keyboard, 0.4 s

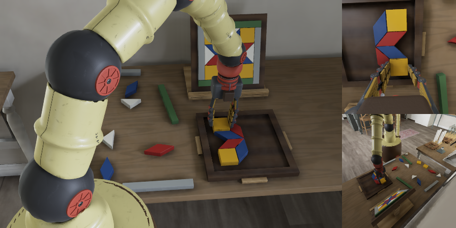R 176 817 812, 0 100 -1, -100 0 -8, 54. Base. Camera 870, 0 70 72, 100 0 0

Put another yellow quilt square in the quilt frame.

> f2 s1 z15
